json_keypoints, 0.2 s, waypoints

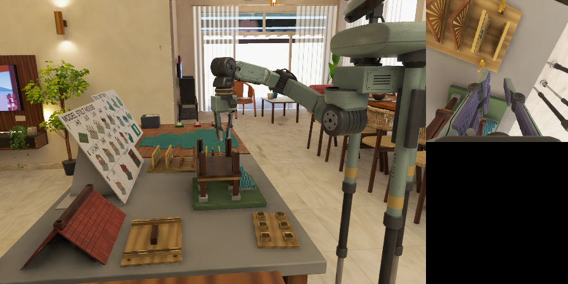R 623 -103 134, 0 0 -100, -95 -31 0, 23. Base. Camera 742 996 384, -7 -97 -24, -100 7 -2
{"arm": {"points": [623.6, -102.7, 253.5, 644.0, -96.1, 133.5, 602.9, -109.6, 133.6]}, "base": [0.0, 0.0, 0.000]}

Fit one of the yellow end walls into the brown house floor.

{"arm": {"points": [634.4, -155.7, 222.7, 655.7, -155.2, 102.6, 612.5, -156.0, 102.7]}, "base": [-0.6, 0.4, 0.000]}
